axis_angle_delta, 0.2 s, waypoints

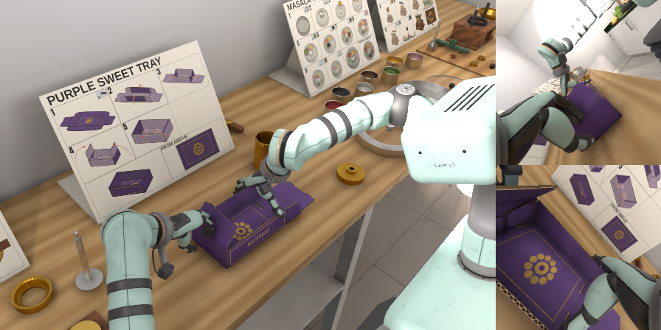R 518 -70 27, -25 1 -97, 97 -2 -25, 81, tips 13 -31 88, 18 111 89, 3 111 91. L 519 110 63, 0 -35 -94, -1 94 -35, 28, tips 12 -17 104, 17 -58 105, 3 -58 105. Base. Camera 45 518 784, 51 -58 -64, -73 -69 4

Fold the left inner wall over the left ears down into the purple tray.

right position: 0.1 0.0 -0.9; rotation: -0.26 -0.96 -0.09 1.5; thumb: 0.3 1.3 0.9; index: 0.0 -0.2 0.0; middle: 0.0 -0.1 0.0
left position: 0.0 -0.9 -0.3; rotation: 0.08 0.69 -0.72 0.2; gripper: 3.2; thumb: 0.0 0.0 0.0; index: 0.1 -0.4 0.0; middle: 0.0 -0.6 0.1
base: 0.0 0.0 0.0
